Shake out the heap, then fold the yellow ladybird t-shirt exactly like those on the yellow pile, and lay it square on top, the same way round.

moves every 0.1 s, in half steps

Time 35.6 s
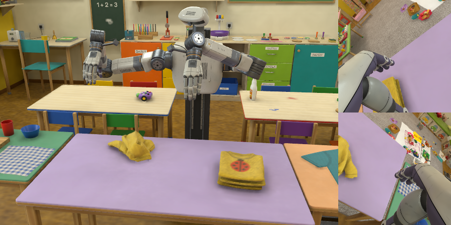C522 R402615651500600500488500401096t515488623i521606624m504606625r487607622l472604602e395621735 L515610577500600500512500599096t515512623i521394624m504394625r487393622l472396602e592594624

Rt500501500i500499500m500499500r500499500l500499500
R504502496500502500500t500512501i500488501m500488500r500488500l500491505
R509504489500504500500t500512501i500486501l500492504
R516508476500506500500t500514501i500487500m500488500r500489500
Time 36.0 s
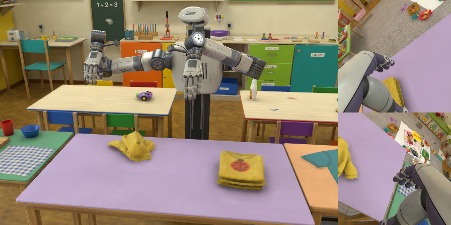C522 R404615650501600500486500401079t515499624i521593625m504595625r487595622l472596607e395621735 L515610577500600500512500599096t515512623i521394624m504394625r487393622l472396602e592594624

R523514467500510500500t500502500i500499500m500499500r500494500l501494502
R531520457500514500500t500510501i500496501m500497500r500493500l500495502
R537526451500516500500t500504500i500496500m500495500
R538530447500518500500i500497500m500495500
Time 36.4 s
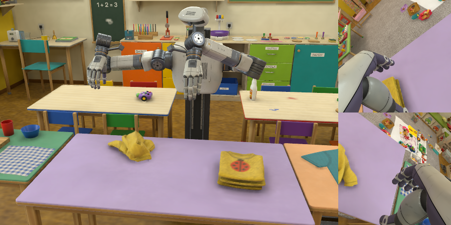C522 R409619642500600500478500402067t515507625i521588626m504591625r488588622l473589609e394615732 L515610577500600500512500599096t515512623i521394624m504394625r487393622l472396602e592594624

R537534449500518500500t500499500i500501500m500499500
R534536451500516500500t500512500i500495500m500497500
R531538454499516501500t500500499i500501500m500499500
R528540457499516501500t500508500i500496500m500497500
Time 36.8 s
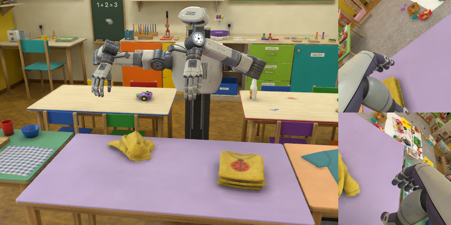C522 R417627631500600500465500406060t515511625i521586626m504588625r488588622l472589609e393605727 L515610577500600500512500599096t515512623i521394624m504394625r487393622l472396602e592594624

R525542460500516500500t500494500i500502500m500499500
R521542464500514500500
R518546466500514500500
R516548468497514500500
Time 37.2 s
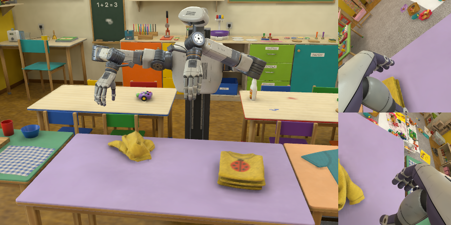C522 R421636623500600501455500410064t515507625i521587626m504587625r488588622l472589609e394596720 L515610577500600500512500599096t515512623i521394624m504394625r487393622l472396602e592594624

R515550469497514500500
R513554471500512500500e507478458
R513558471500512500500
R513564473500512500500
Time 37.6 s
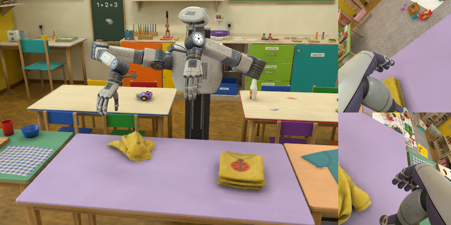C522 R424647617500600500448500415064t515507625i521587626m504587625r488588622l472589609e395591712 L515610577500600500512500599096t515512623i521394624m504394625r487393622l472396602e592594624

R510564476500512500500
R506562480500510500500
R506558483500510500500e512484458
R502546487e511484468
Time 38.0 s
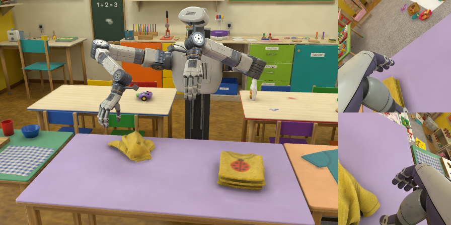C522 R425660613500600501441501419064t515507625i521587626m504587625r488588622l472589609e397588703 L515610577500600500512500599096t515512623i521394624m504394625r487393622l472396602e592594624

R500532492499504501500
R500518497
R500508500499502499500
hold
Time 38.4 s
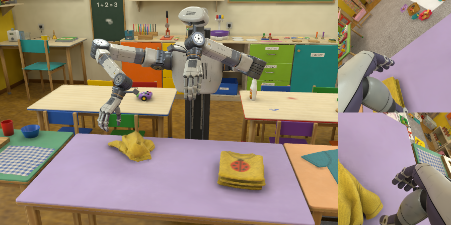C522 R425663613500600500440500420064t515507625i521587626m504587625r488588622l472589609e398587700 L515610577500600500512500599096t515512623i521394624m504394625r487393622l472396602e592594624

R500500500
hold
R501502499
R501510499
R500520500e506490489
